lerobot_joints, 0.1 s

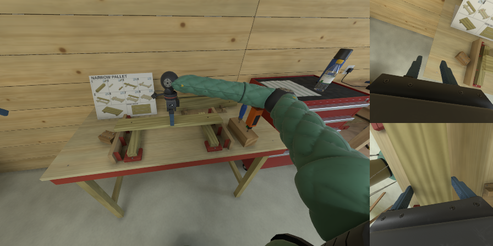R joints 84 32 -82 106 -86 96 -16, 705 -22 125, -14 3 -99, 99 0 -14, 95. L joints 100 97 -80 124 -98 78 33, 599 598 301, 54 4 -84, 8 -100 1, 46. Torso joints 602. Base. Head -9 39. Camera 145 -9 552, 76 -12 -64, -16 -99 0
{"right_j1.pos": 83.7, "right_j2.pos": 31.9, "right_j3.pos": -81.6, "right_j4.pos": 105.8, "right_j5.pos": -86.0, "right_j6.pos": 96.5, "right_j7.pos": -16.0, "right_grip.pos": 86, "left_j1.pos": 99.6, "left_j2.pos": 96.9, "left_j3.pos": -80.1, "left_j4.pos": 124.3, "left_j5.pos": -97.7, "left_j6.pos": 78.2, "left_j7.pos": 32.7, "left_grip.pos": 42, "t1.pos": 601.8, "forward.pos": 0.0, "left.pos": 0.0, "turn_left.pos": 0.0, "pan.pos": -8.9, "tilt.pos": 39.0}

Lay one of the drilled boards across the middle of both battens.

{"right_j1.pos": 83.3, "right_j2.pos": 32.0, "right_j3.pos": -81.7, "right_j4.pos": 105.8, "right_j5.pos": -86.4, "right_j6.pos": 96.0, "right_j7.pos": -16.1, "right_grip.pos": 73, "left_j1.pos": 99.6, "left_j2.pos": 96.9, "left_j3.pos": -80.2, "left_j4.pos": 124.3, "left_j5.pos": -97.7, "left_j6.pos": 78.2, "left_j7.pos": 32.7, "left_grip.pos": 42, "t1.pos": 601.9, "forward.pos": 0.1, "left.pos": 0.0, "turn_left.pos": 0.0, "pan.pos": -8.9, "tilt.pos": 39.0}
